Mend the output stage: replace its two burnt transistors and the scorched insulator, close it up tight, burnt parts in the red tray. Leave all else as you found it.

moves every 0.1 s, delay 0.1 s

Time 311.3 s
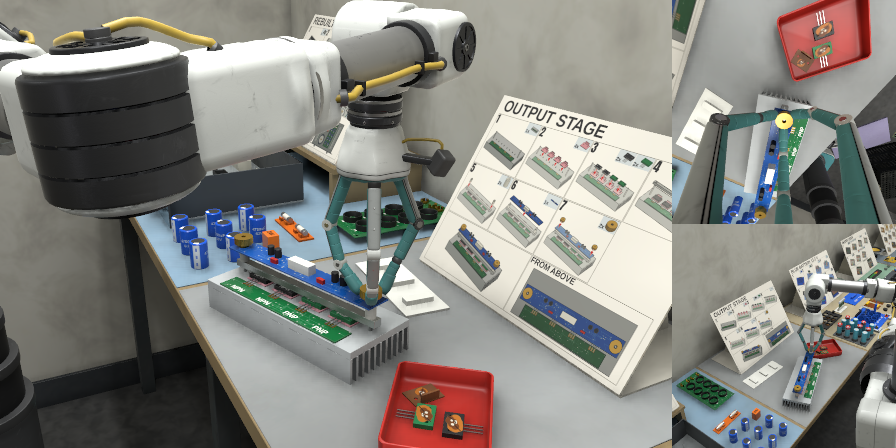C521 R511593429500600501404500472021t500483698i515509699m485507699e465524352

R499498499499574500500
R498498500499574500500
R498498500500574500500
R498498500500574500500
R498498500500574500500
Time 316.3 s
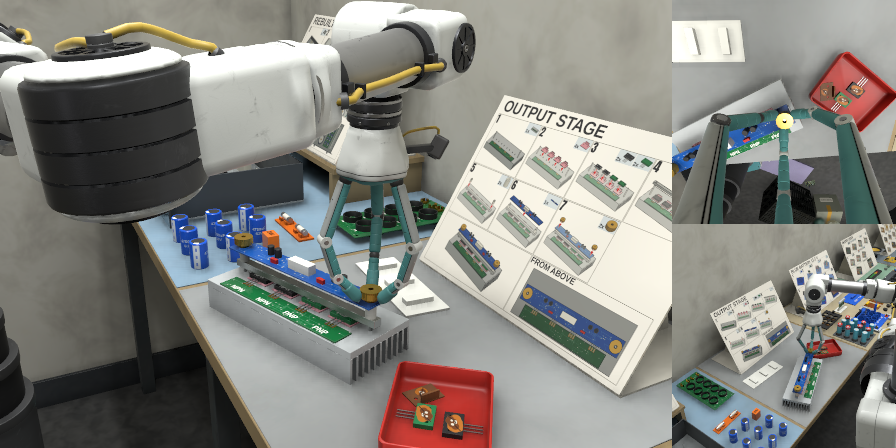C521 R511593429499600501462500408021t500484699i516509699m486508699e465525352

R499498499499574500500
R499498499499574500500
R499498499499574499500
R499498499500574499500t500510497m517494494
R498498499500574500500
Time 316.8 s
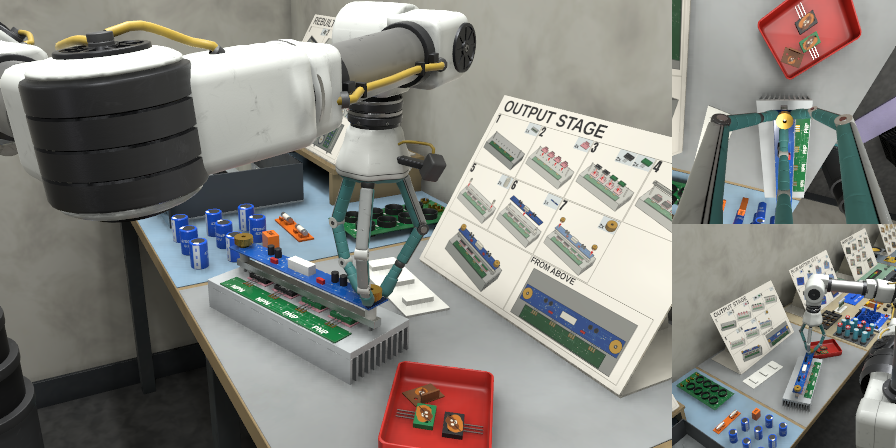C521 R511593429500600500400500494021t500484699i516509699m486508699e466524352

R498498499500574500500
R498498499500574500500i482495494
R498498499499574500500
R498498500500574500500e500502499
R498498500500565500500t500507498i487496496m513494495
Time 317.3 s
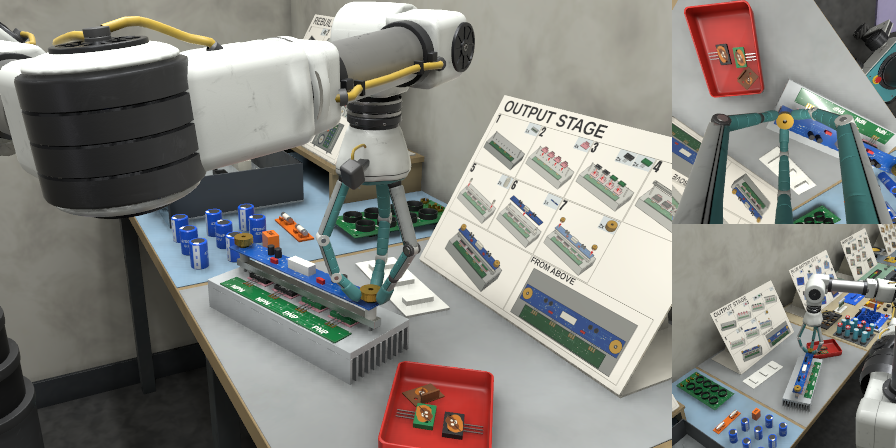C521 R511593428500600500451500587021t500484699i515510699m485509699e465524352

R498498500500524500500t500502500i496498499m505498499
R498498501500477500500t500499500i501500500m499500500
R498498501500442500500t500498500m499500500
R498498501500430500500t500498500i502500500m499502500
R498498500500427500500t500498500i502501500
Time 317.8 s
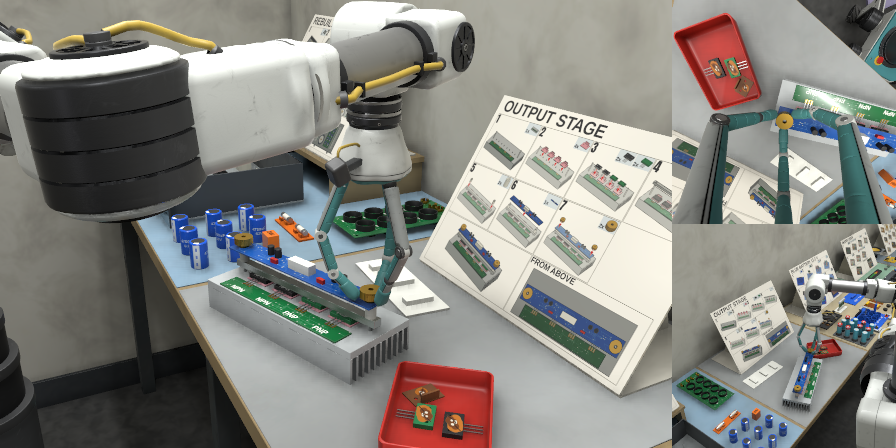C521 R511593428500600500439500580025t500482699i517510699m483509700e465524352

R499499500500426500500i502501500m499501500
R499499500500426500500i500500499
R499499501500426500500t500499500i500499500m498501500
R499498501500426499500t500498500i501500500
R499498501500426499500
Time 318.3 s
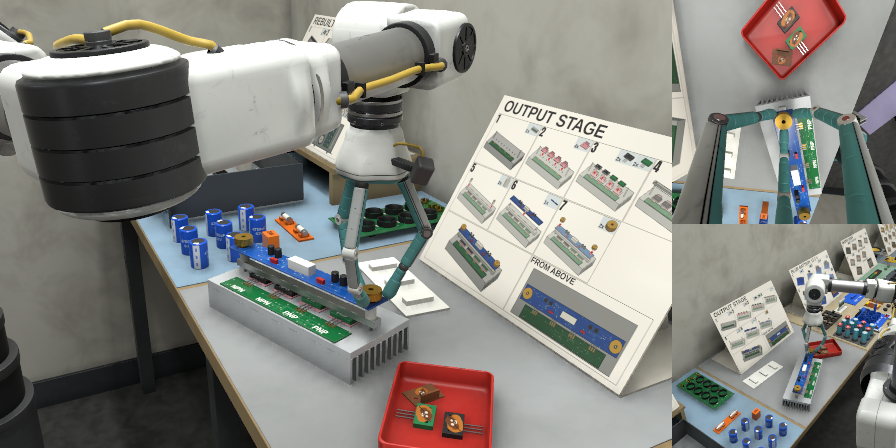C521 R511593428500600500402500480029t500480699i518511699m481511700e465524352

R498498500500426499500
R498499500500426500500
R499499500500426500500
R499499500500427500500
R499498501500427500500e500502499
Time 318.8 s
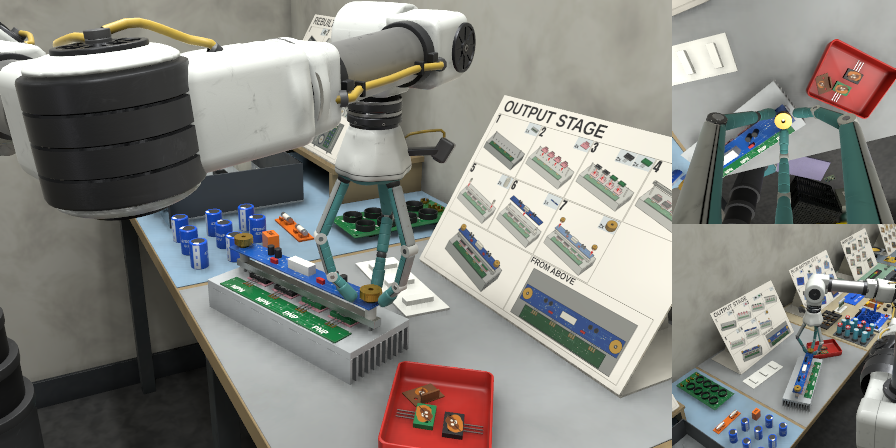C521 R511593428500600500486500401031t500478699i519511699m481511700e465524352

R499498501500426500500
R499498501500426500500
R498499500500426500500
R498499500500426500500
R498499500500426500500
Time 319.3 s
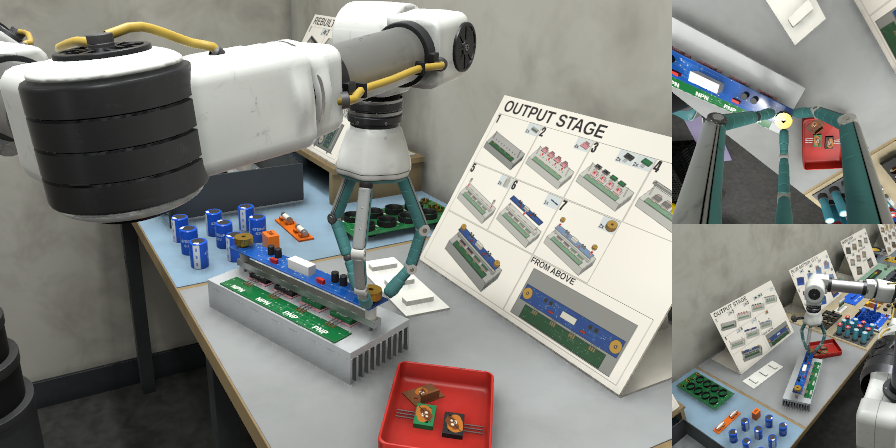C521 R511593428500600500576500435031t500478699i519511699m481511700e466525352

R499498501500426500500
R499498501500427500500t500502500i499499500m503498499
R499498501500427500500t500504500i497498500m505497499
R499499500500430500500m505497500
R498499500500451500500t500504500i497498500m504498500
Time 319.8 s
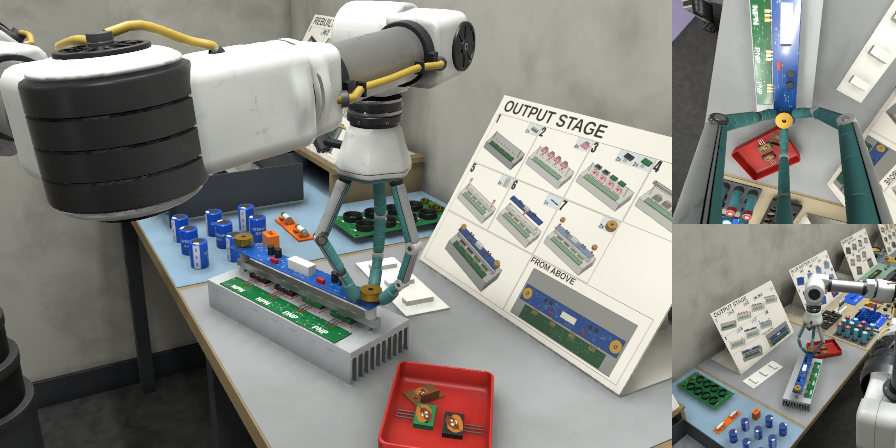C521 R511593428500600500587500549025t500481699i517510699m484509699e466524352

R498499500500475500500t500501500i499500500m501500500
Rt500504498i494496498m507497497
Rt500509497i488493496m514494495
Rt500511496i485491494m517492493
R499498501500504500500m517493494
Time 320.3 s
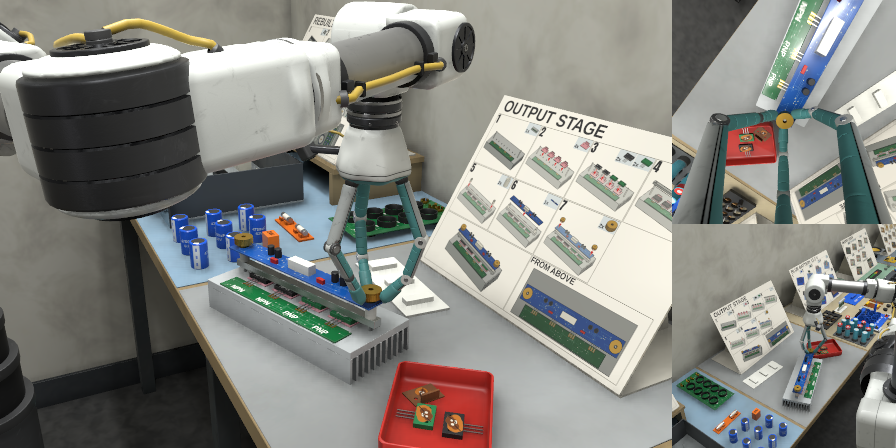C521 R511593428500600500574500567021t500484698i516509699m485507699e465524352

R499498501500525500500t500506498i490494496m512496496
R499498501500548500500i490494497e501504499
R499498501500565500500i490496497
R499498501500572500500i488497497m510495497
R499498501500574500500t500507498m511494496
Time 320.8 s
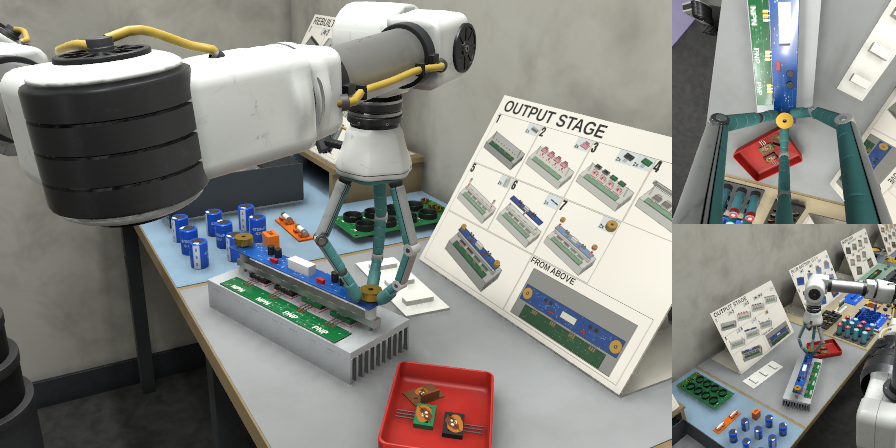C521 R511593428500600500599500517021t500483698i517507699m486509699e466525352

R499498501500574500500t500508498i486496496m512493496
R499498501500574499500t500510497i484496495m514493495
R499498501499574499500i484495495m515493495
R499498500499574500500
R500498500500574500500
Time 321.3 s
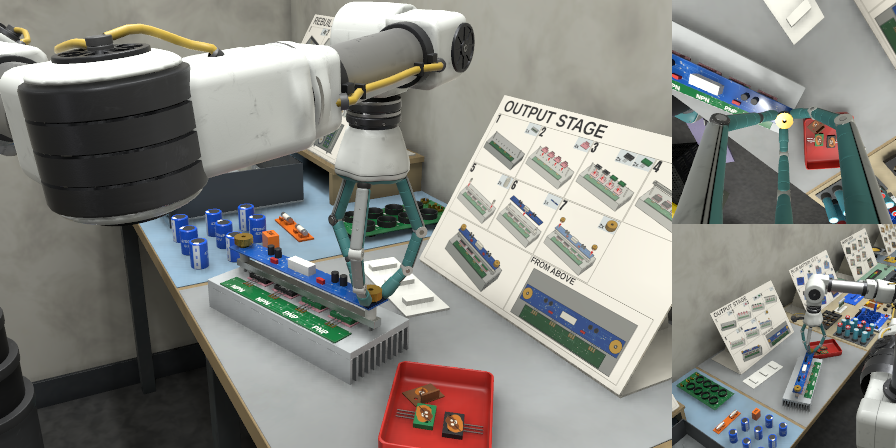C521 R510593429500600500548500412021t500483698i516508699m486508699e466525352

R500498500500574500500i484495495m516493494
R499498499500574499500
R499498499500574499500
R499498499500574499500
R499498499500574500500
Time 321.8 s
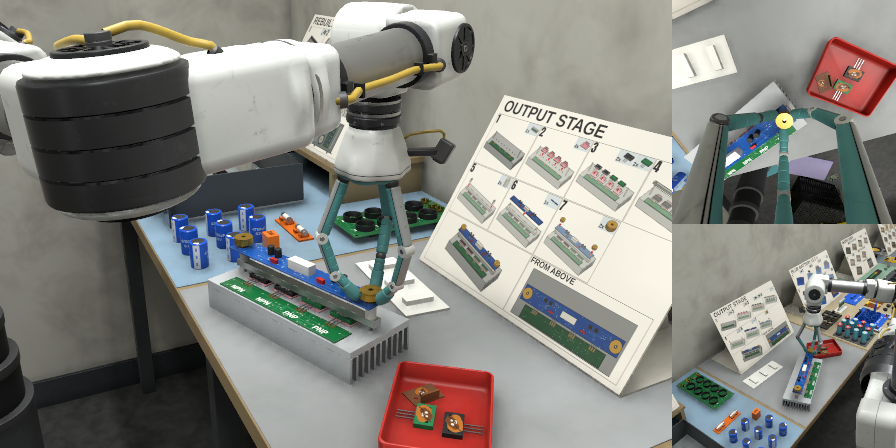C521 R511593429500600501452500412021t500483698i516508699m485508699e465525352

R499498499500574500500
R499498499500574500500
R499498499499574500500i484496495
R499498499499574500500
R498498499500574500500
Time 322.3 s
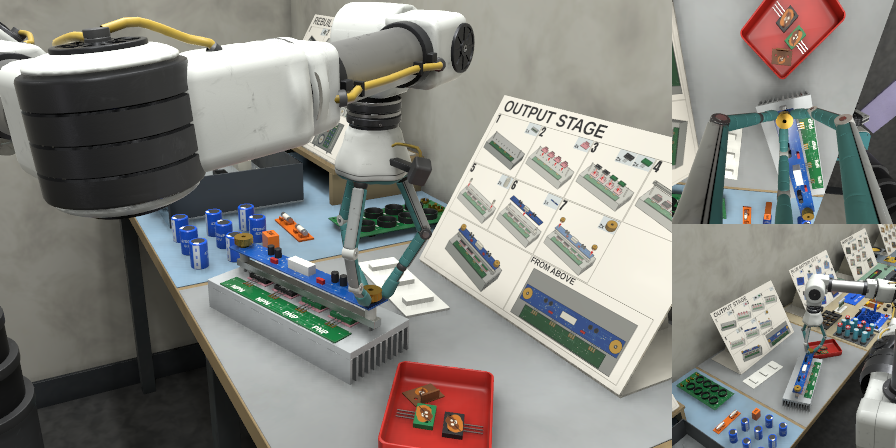C521 R511593429500600500401500516021t500484698i515509699m485508699e466524352

R498498499500574500500e500502499
R498498499500574500500
R498498500500574500500
R498498500500565500500t500506498i488496496m513494495
R498498501500524500500t500502500i496499499m504498499
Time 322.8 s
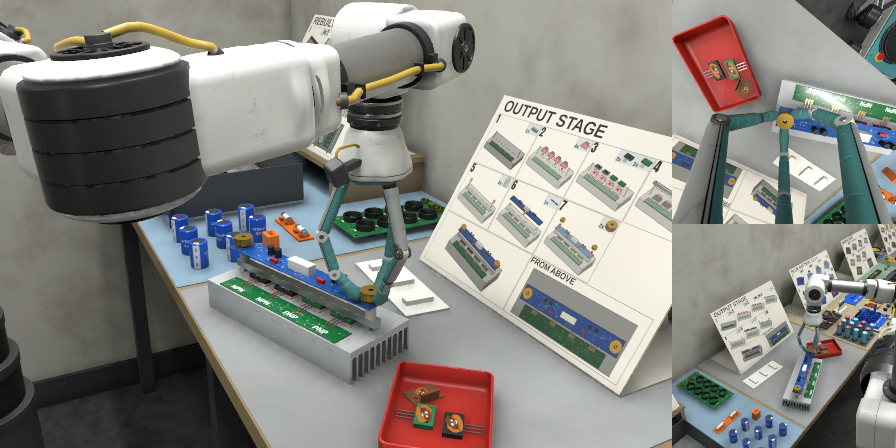C521 R511593428500600500470500595021t500484698i516509699m485509699e465525352

R498498501500477500500t500499500i500501500m499500500
R498498501500442500500t500498500i501501500m499500500
R498498500500429500500t500498500i502500500m499501500
R499499500500427500500i502500500m499501500
R499499500500427500500i501500500
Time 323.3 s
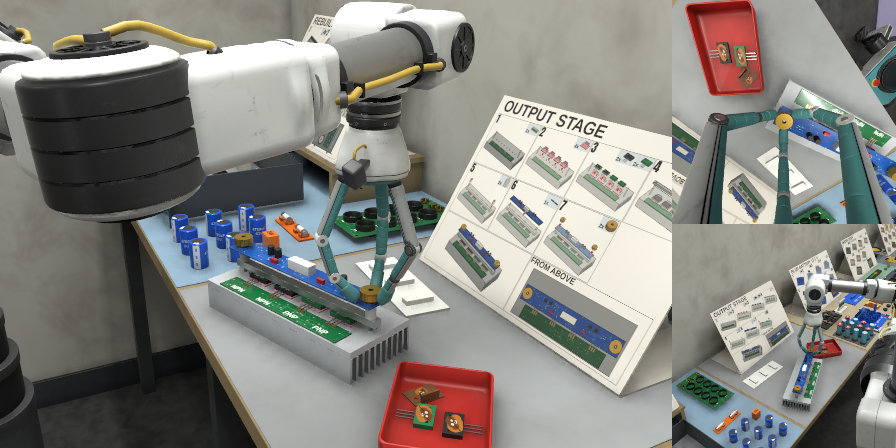C521 R511593428500600500423500564026t500482699i517510699m482509699e465524352

R499499501500426500500
R498498501500426500500
R498498501500426500500t500499500m500501500
R498498500500426500500
R499499500500426499500t500499500
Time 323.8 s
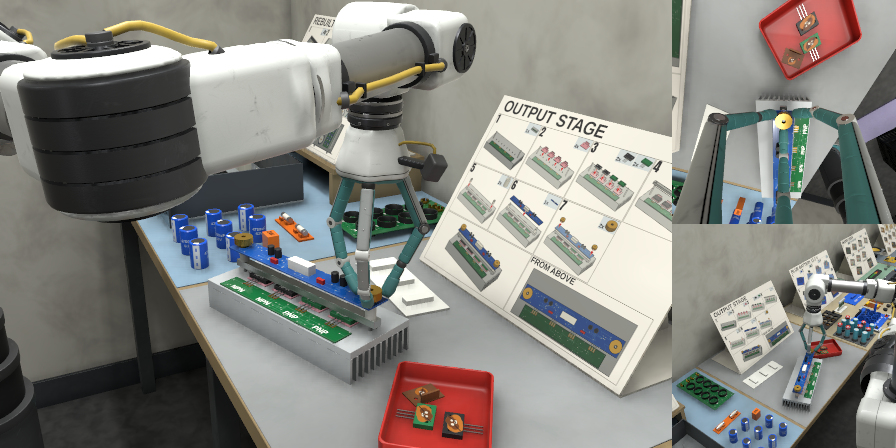C521 R511593428499600500409500459028t500480699i518510699m482510700e466524352

R499499500500426499500
R499499501500426500500
R499498501500426500500
R499498501500427500500t500499500i501500500m499500500
R498498500500427500500m499501500
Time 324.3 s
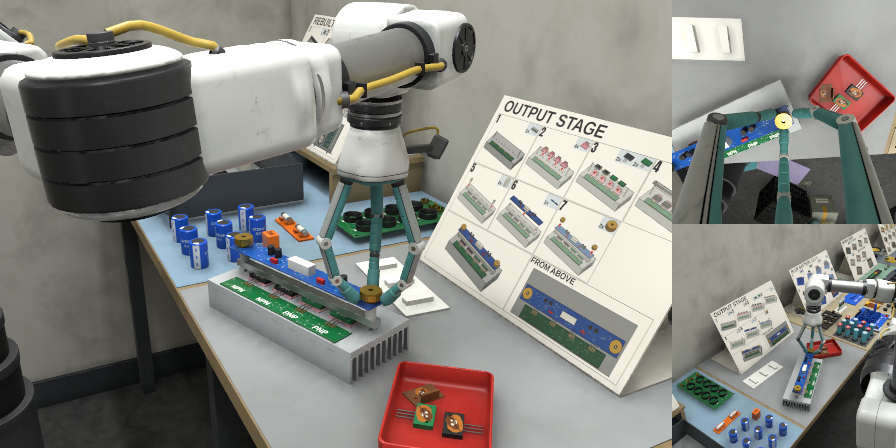C521 R511593428500600500508500400029t500479699i518510699m482510700e466524352

R498499500500426500500t500499501e500502499
R499499500500426500500
R499499501500426500500
R499498500500426500500
R498498501500426500500
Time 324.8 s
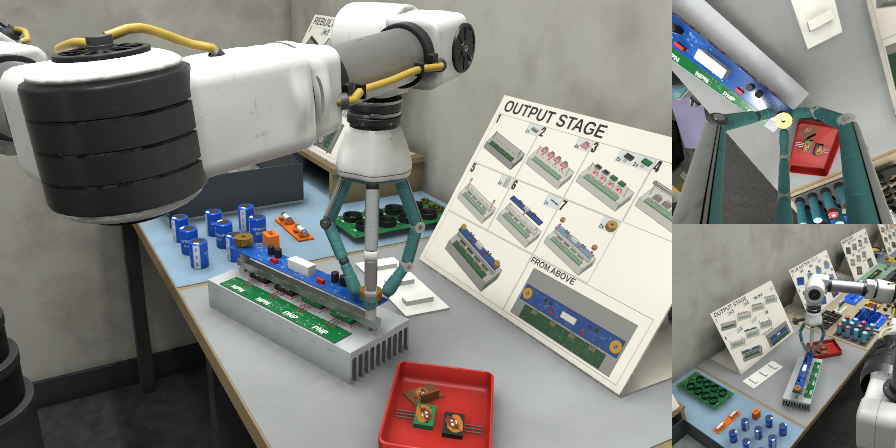C521 R511593428500600500593500464031t500478700i519511699m481511700e466525352

R499498501500426500500t500504500i498499500m503498500
R498499501500427500500t500506500i496498500m504497500
R499499500500431500500t500506500m504497500
R499499500500451500500t500500499i496498500m505497500
Rt500503499i498498499m503499499
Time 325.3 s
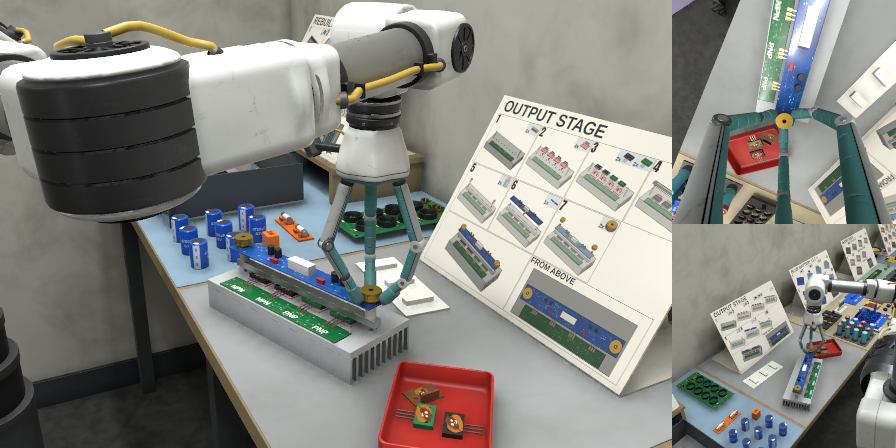C521 R511593428500600500582500557024t500483700i516510700m484508700e465525352

R499498501500492500500t500508497i492495497m509497497
Rt500514496i487491495m515495495
Rt500514496i485489494m517494494
R499498501500504500500t500514496i484489494m518493494
R499498501500523500500i483489493m518493493
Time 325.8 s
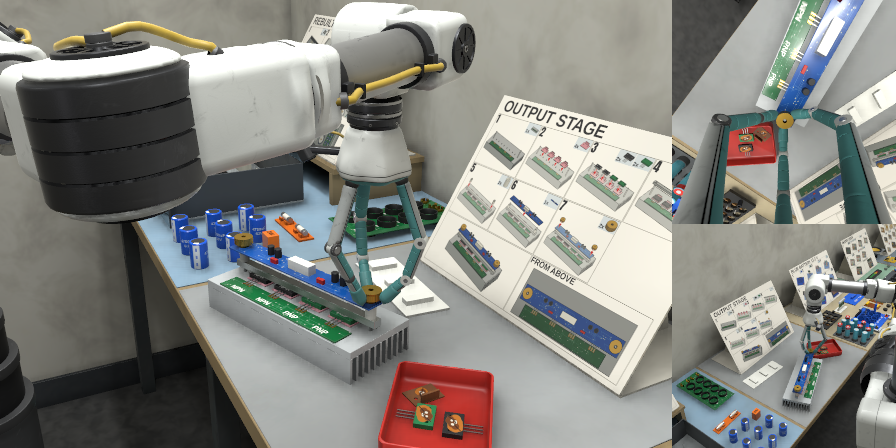C521 R511593428500600500575500566021t500484699i516509699m485507699e465525352

R499498501500545500500
R499498501500561500500t500514495i482490493
R499498501500568500500i481492493m516491494
R499498501500570500500m515491494
R499498501500570499500
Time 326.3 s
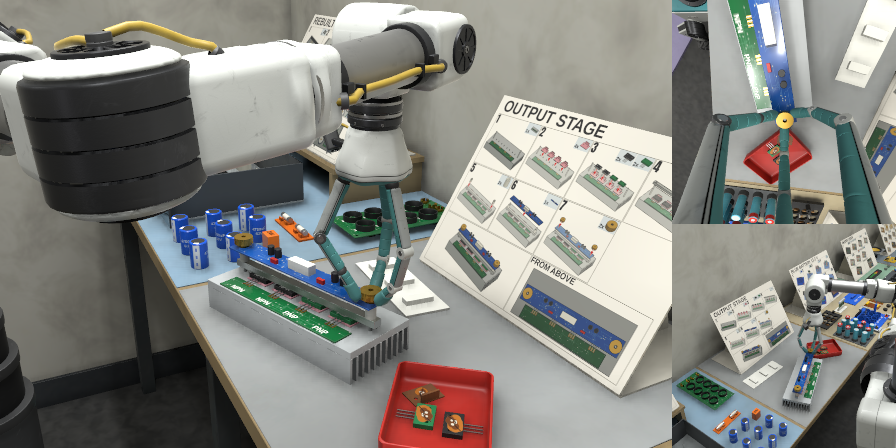C521 R510593428499600500599501490020t500484699i517508699m487508699e466524352

R499498501499570499500
R500498501499570499500
R500498501500570500500t500514496i480493493e500502499
R500498500500570500500
R500498500500570500500
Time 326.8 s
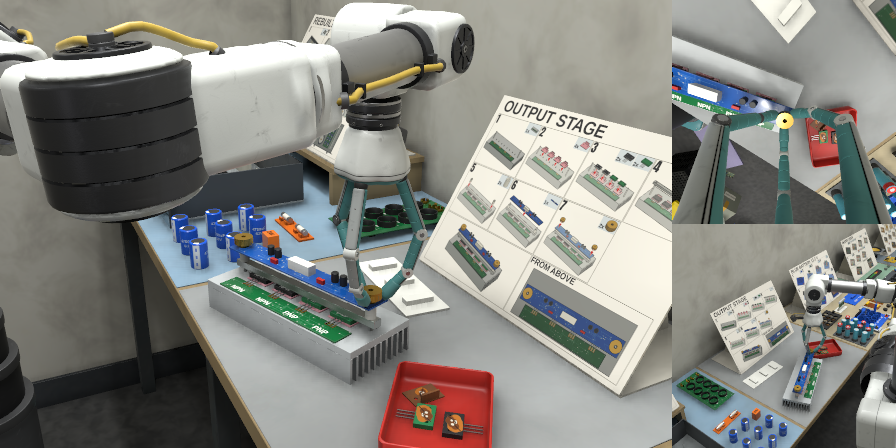C521 R510593429499600500550500413020t500484699i516508699m486508699e466525352

R500498499500570499500
R500498499500570499500
R500498499500570499500
R500498499500570500500
R500498499499570500500
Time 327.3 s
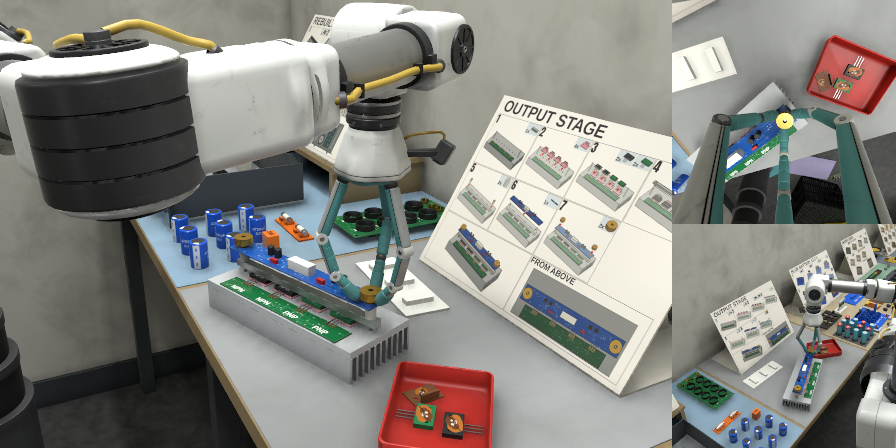C521 R511593429500600501441501419020t500484699i516508699m486508699e465524352

R499498498499570500500t500513496i480493493m516490493
R499498498499570500500
R498498498500570500500
R498498499500568500500
R498498499500558500500
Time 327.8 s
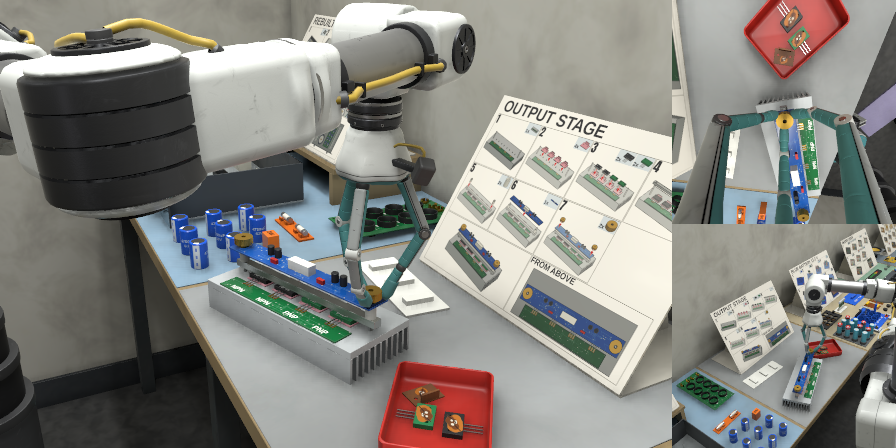C521 R511593429500600501400500510020t500484699i516508699m486509699e465524352

R498498499499547500500
R498498499499539500500
R498498500500536500500i479495493m517488493
R498498500500535500500e500502499
R497498500500533500500
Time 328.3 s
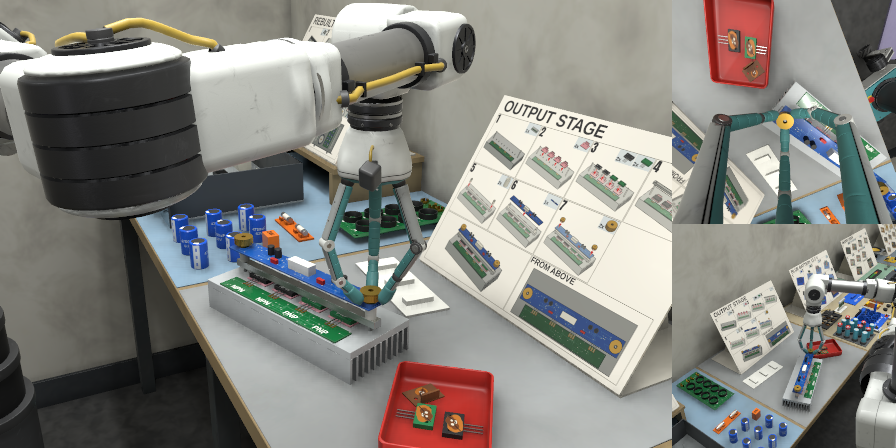C521 R511593428500600500425500567020t500485699i516508699m486510699e465524352

R498498500500527500500
R498498500500520500500i479496493m516486493
R498498500500514500500
R498498501500512500500
R498498501500511500500
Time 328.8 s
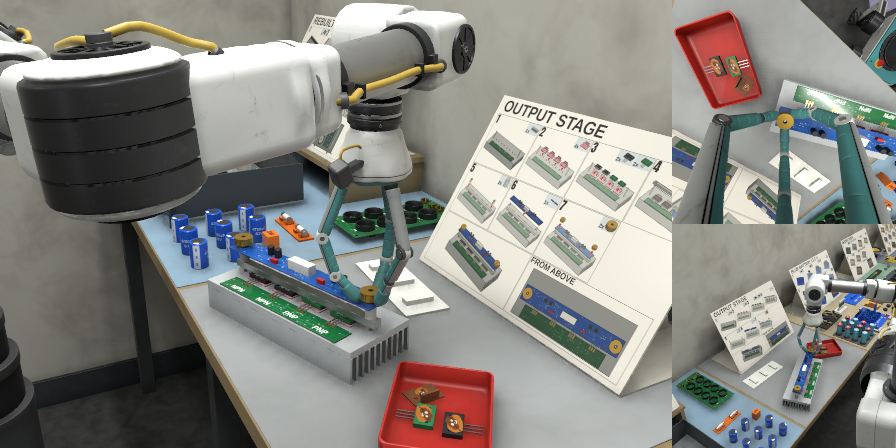C521 R511593428500600500448500585020t500485699i516509699m486509699e465525352

R498498501500511500500
R498498501500512500500
R498498501500512500500t501512496i478497493
R498498501500512500500
R498498501500511500500
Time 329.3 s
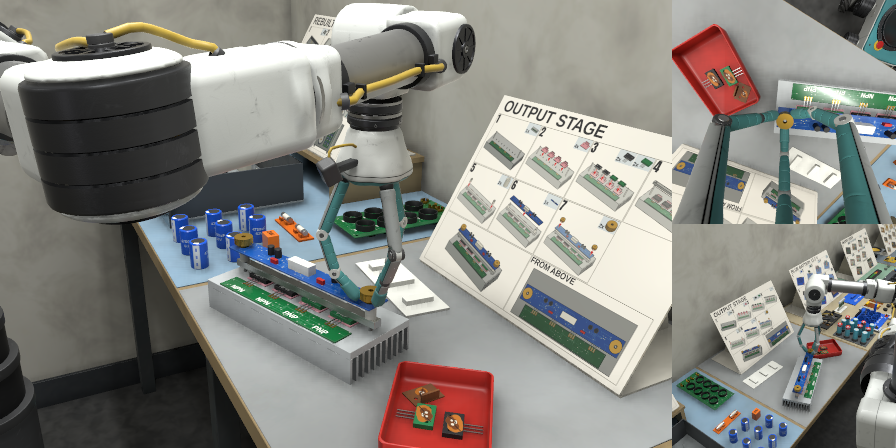C521 R511593428500600500465500594020t500485699i516509699m486509699e466525352

R498498501500511500500
R498498501500512500500
R498498500500499500500
hold
Ri478498493m516486493
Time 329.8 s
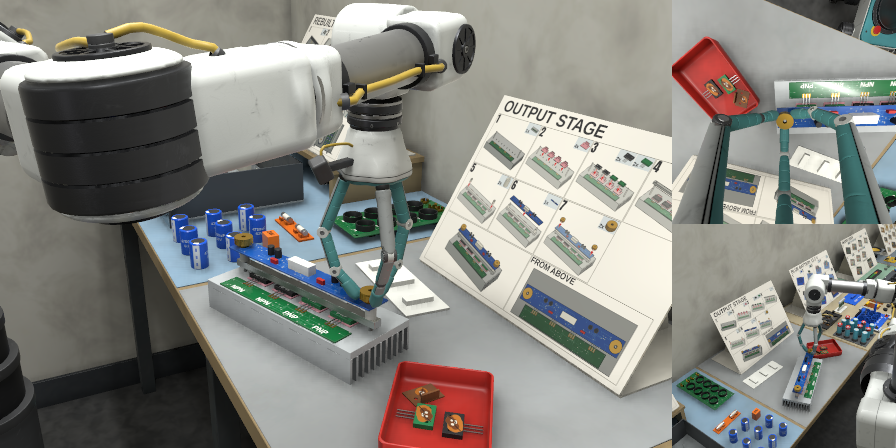C521 R511593428500600500471500596020t500485699i515509699m485509699e466525352

R499498501
hold
Rt501510497i482495494m514489494
Rt500504499i492499498m506495498
Rt500499500i500501500m499500500
Rt500499500i501501500m499501500
Rt500499500m498501500
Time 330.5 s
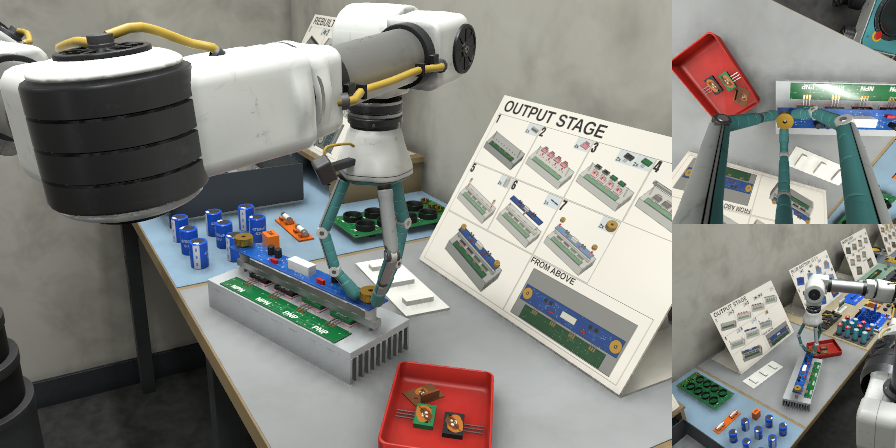C521 R511593428500600500470500595024t500483699i517510700m484510700e466525352

Rt500498500i501502500m498501500
Rt500495500i503503500m496502500
Rt500494500i505503500m496502500
Ri503501500
R498499500t500498500
Rt500499500i500499500
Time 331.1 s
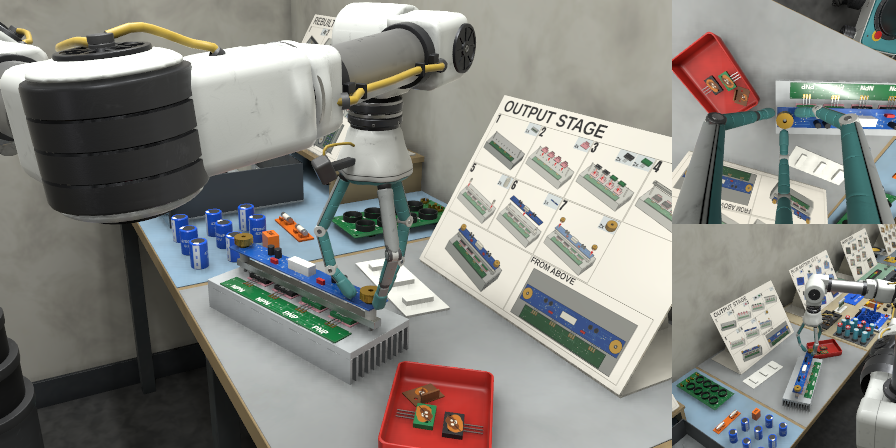C521 R511593428500600500470500595036t500476699i521513700m479512700e466525352

R498493500
R498485501500499500500t500499500m499501500
R493480507500486500500t500499500
R485480515500468500500
R478485521500451500500
R475490523500441500500
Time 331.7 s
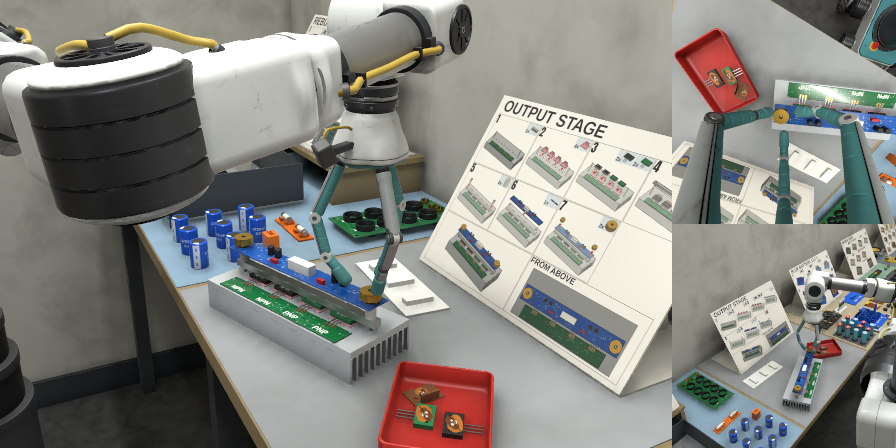C521 R508587431500600500449500586037t500475699i522512700m478513700e468526353

R475494523500437500500
R476496522500435500500
R478497522500435500500
R479497520500435500500
R479498520500435500500
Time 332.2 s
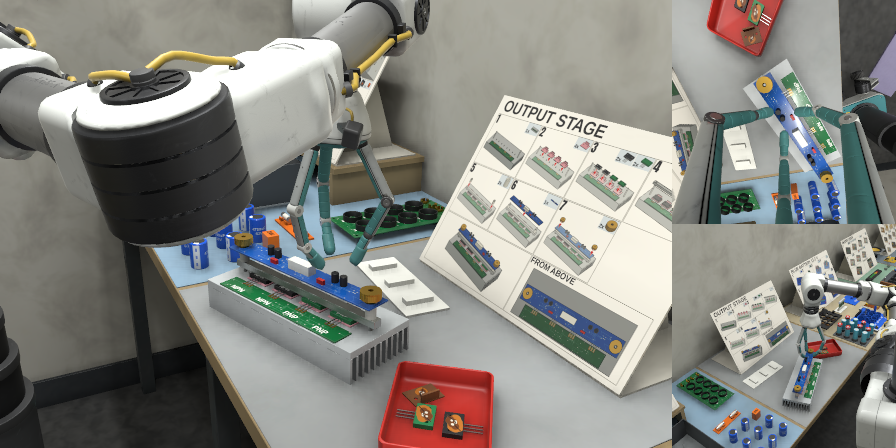C521 R499586440500600500402500517037t500475699i522512700m478513700e472531357

R479498519500435500500
R480498519500436500500e510510510
R480498519500436500500e510507511
R480498519500435501500e511509513
R480498519500435501500
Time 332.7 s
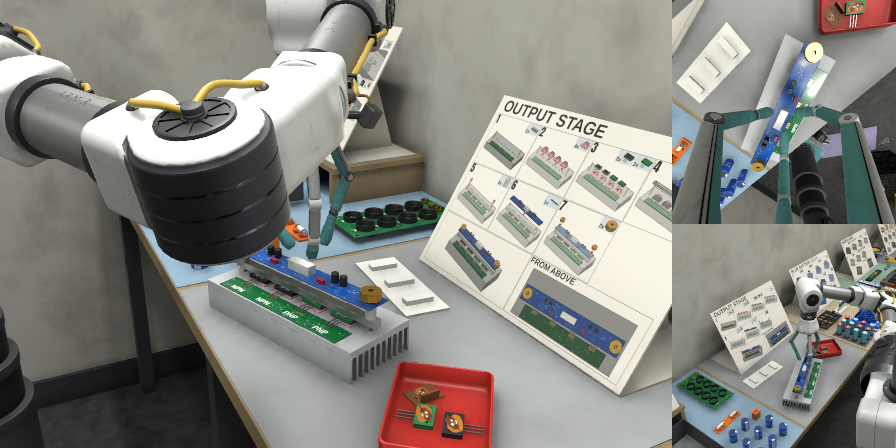C521 R490585448500600500431500428037t500475699i522512700m478513700e478537364

R480498518500435501500
R480499519500435500500
R479499519500435500500e512505517
R479499520500436500500e512500516
R478499520500436500500e511495515
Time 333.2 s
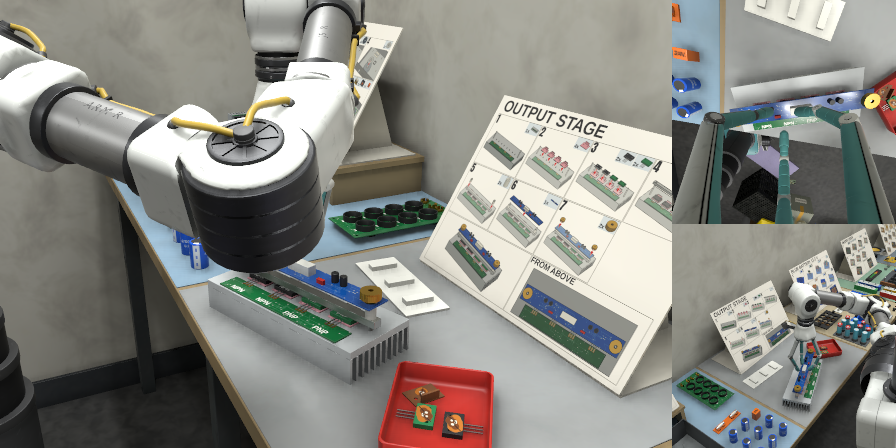C521 R482585456500600500523500403037t500475699i522512700m478513700e484542373

R477499521500435500500e512493518
R476500522500435500500e512494520
R475502524500436501500e514495523
R476503523500443501500e512495522
R478504520500453501500e510493519
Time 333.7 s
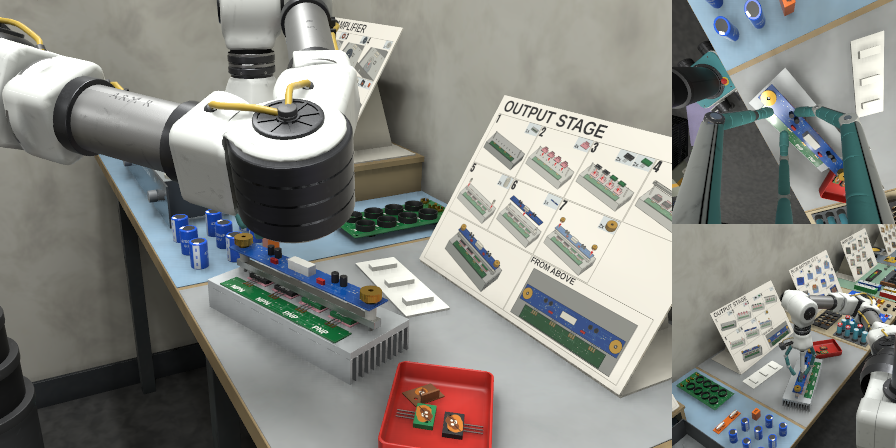C521 R471586466500600499597500474037t500475699i522512700m478513700e493540387

R485502514500470500500
R491501507501485500500
hold
hold
R499499500500500500500
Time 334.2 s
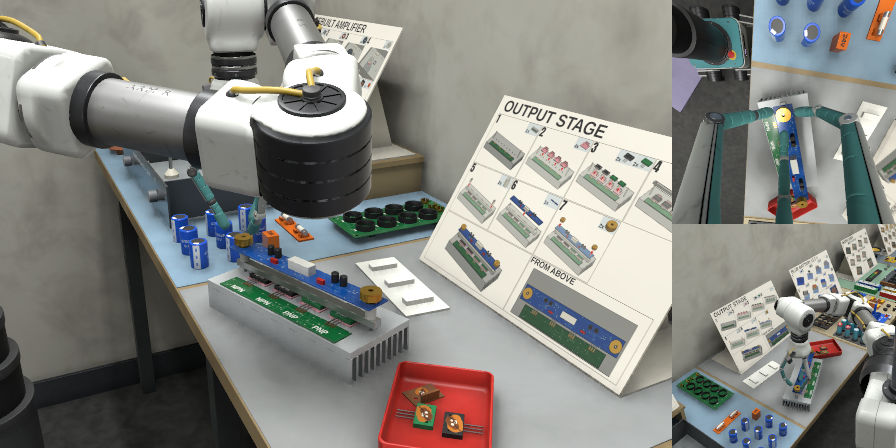C521 R467587471500600500600500509037t500475699i522512700m478513700e494539391

hold
hold
hold
R498504500
R498509499
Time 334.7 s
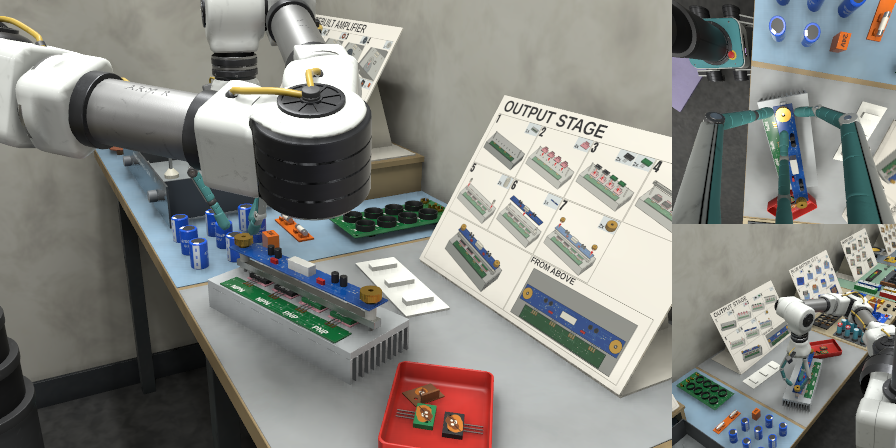C521 R467587471500600500600500509037t500475699i522512700m478513700e494539391

R498512499
R498512499
R498509500
R498507501
hold
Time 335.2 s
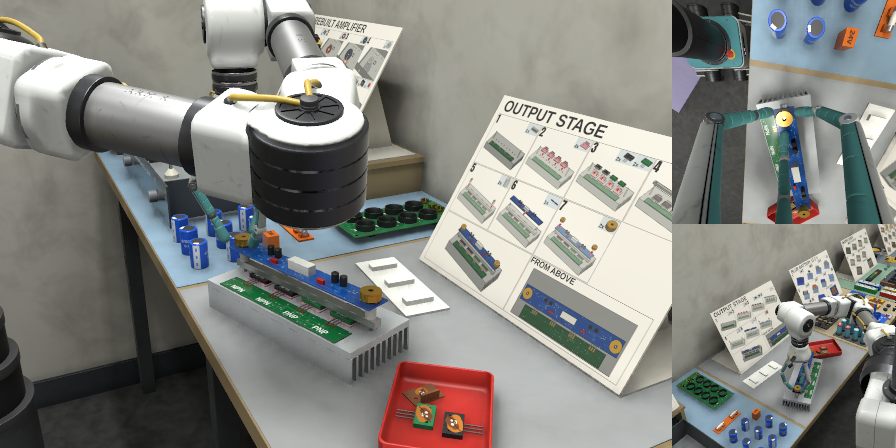C521 R467592470500600500600500509037t500475699i522512700m478513700e494540389

hold
hold
R499499500t500505500i496497500m505497500
hold
Rt500505500i495498500m505497500
Rt500505500i495498500m505497500
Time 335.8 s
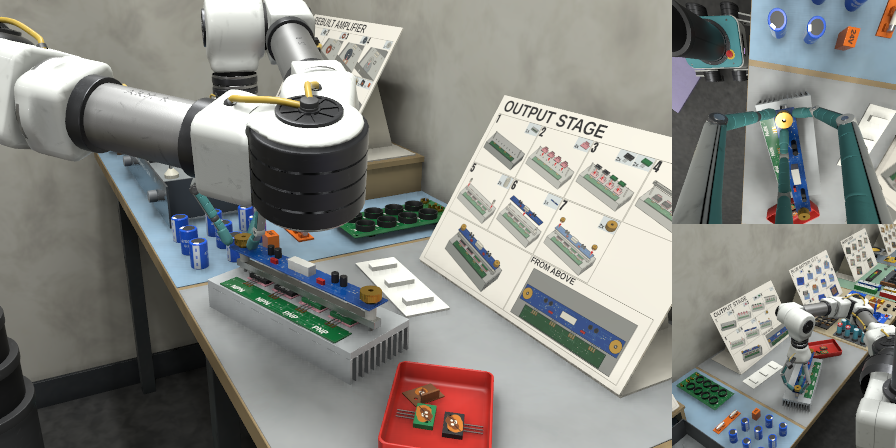C521 R467593471500600500600500509027t500480699i518510700m483510700e493541389

Rt500505500i495498500m505497500
Rt500500499i499500500m505497500
Rt500504498i496497498m504497498
Rt500509497i489493496m510494496
Rt500512497i486492495m512493495
Rt500511497
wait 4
R498499500500523500500
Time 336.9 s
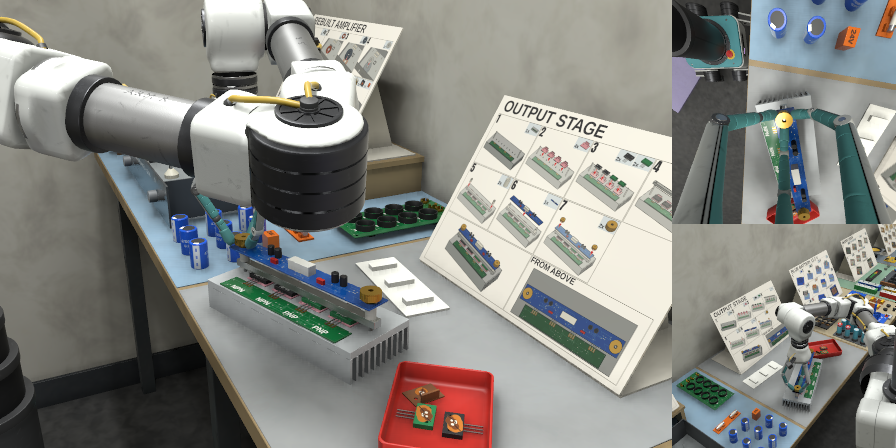C521 R467593471500600500600500509021t500482699i515509699m486508700e493541389

R498499500500546500500
R498499500500563500500m511491495
R499499500500568500500e498497494
R499499501500569500500i484497495m509487495
R499499501500567500500
